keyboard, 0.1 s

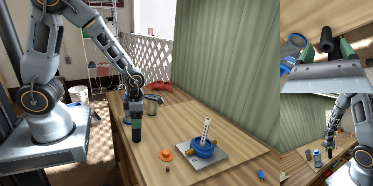R -21 370 514, 1 100 0, 8 0 -100, 76. Base. Camera 497, -1 43 90, 100 1 0

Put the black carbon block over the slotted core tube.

> d1 f8 x40
